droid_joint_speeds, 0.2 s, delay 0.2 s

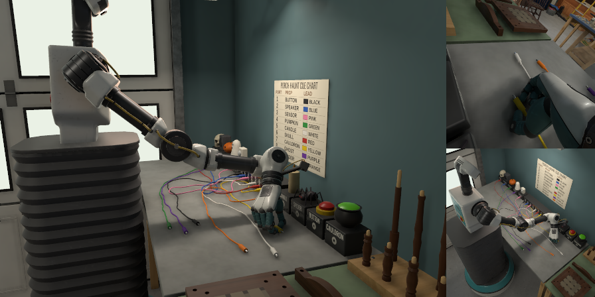R joints 45 8 36 -29 -98 141, 514 -431 -5, 15 -19 -97, -78 -62 0, 11, tips 17 24 106, 19 57 108, 7 43 74, -10 40 66, -21 39 59. Torso joints 327. Base. Camera 112 -1252 419, 28 94 -19, 96 -29 -2

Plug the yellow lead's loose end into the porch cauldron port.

[0.00, 0.00, 0.01, 0.00, 0.00, 0.00, 1.00, 0.002, 0.050, -0.012, 0.010, -0.027, -0.026, 0.000, 0.000, 0.000, 0.000, 0.000, -0.007, 0.000, 0.003, -0.005, 0.000, 0.000, 0.000, 0.00]
